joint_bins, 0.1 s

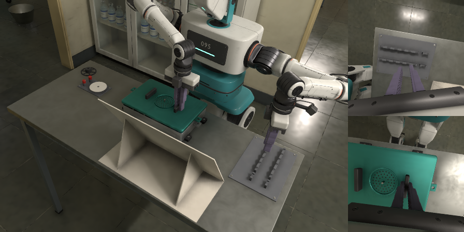R joints 128 3 -111 98 -53 71 75, 360 41 937, 0 -1 -100, -10 99 -1, 12. L joints 143 86 -122 115 -77 107 -36, 339 420 962, 0 0 -100, 91 40 0, 23. Torso joints 277. Base. Camera 1131 594 1714, -60 -45 -66, -63 77 5

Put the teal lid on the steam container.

127 128 127 129 127 126 129 1 128 128 128 128 128 128 128 45 128 128 128 128
